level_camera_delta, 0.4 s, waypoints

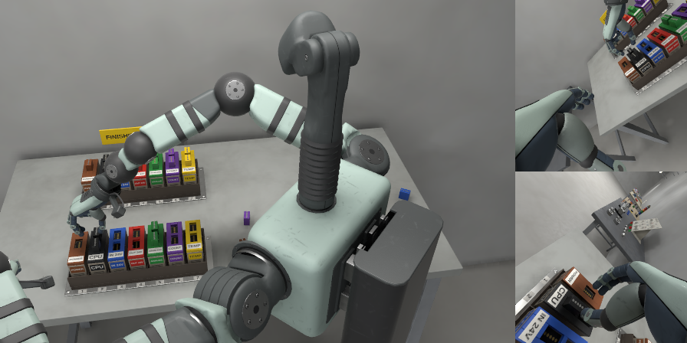R -389 873 831, -1 100 0, -100 -1 -5, 30, tips 12 18 104, 20 60 106, 6 61 105, -8 34 55. L -447 800 587, 0 100 1, 41 1 -91, 81, tips 13 27 93, 18 -105 93, 4 -106 95, -11 -106 91. Base. Camera 1873, 0 64 77, 100 0 0

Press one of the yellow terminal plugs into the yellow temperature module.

R501501500500500500499t500500500i500500500m500500500r500500500 L500500500500500500500t500500499i500499500m500500500r500500500 B500511471
